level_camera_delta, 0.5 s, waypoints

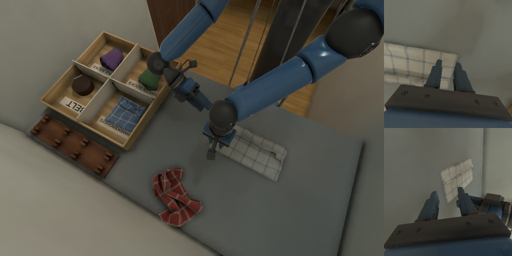R 18 639 345, 68 62 -39, 53 -79 -31, 43. L 62 670 215, 0 100 0, -86 0 51, 28. Base. Camera 731, -4 93 37, 100 4 0

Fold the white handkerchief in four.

R500500500 L496542496500499500504 B500500500
